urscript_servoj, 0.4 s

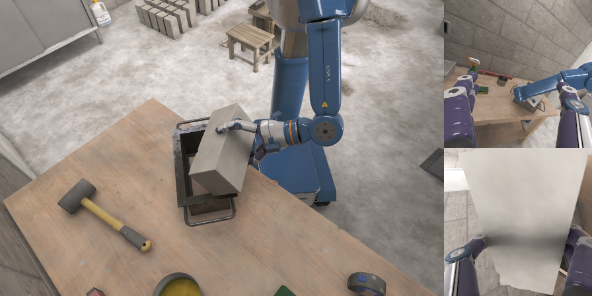R joints 118 -18 80 -50 -82 -32, 549 -312 199, -19 -91 -38, 13 36 -92, 99, tips 0 -48 147, 12 68 144, -12 68 144. L joints 159 31 109 73 -60 -21, 587 138 463, 39 -92 -7, -85 -39 36, 126, tips 0 75 145, 12 -74 147, -12 -74 147. Torso joints 832. Camera 990 -308 760, -60 -4 -80, 3 100 -7
servoj([2.0680, -0.3168, 1.4047, -0.8657, -1.4291, -0.5532]) # right
rq_move(55) # right
set_thumb([0.000, -0.048, 0.147]) # right
set_index([0.012, 0.068, 0.144]) # right
set_middle([-0.012, 0.068, 0.144]) # right
servoj([2.7675, 0.5391, 1.8939, 1.2774, -1.0555, -0.3681]) # left
rq_move(0) # left
set_thumb([0.000, 0.075, 0.145]) # left
set_index([0.012, -0.074, 0.147]) # left
set_middle([-0.012, -0.074, 0.147]) # left
set_torso([0.832])

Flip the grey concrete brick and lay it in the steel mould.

servoj([2.3084, -0.2581, 1.7073, -0.8469, -1.0568, -0.6178]) # right
rq_move(86) # right
set_thumb([0.000, -0.034, 0.147]) # right
set_index([0.012, 0.032, 0.146]) # right
set_middle([-0.012, 0.033, 0.146]) # right
servoj([2.7784, 0.5504, 1.9044, 1.2693, -1.0473, -0.3692]) # left
